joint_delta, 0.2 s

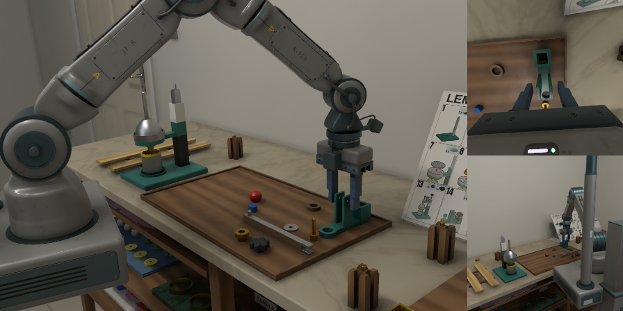R joints 7 45 -6 88 5 47 -29, 627 -106 74, 0 0 -100, 25 -97 0, 48. Torso joints 575. Camera 77 -929 486, 34 89 -30, 93 -37 -6

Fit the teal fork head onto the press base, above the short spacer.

R500500500499500502500471
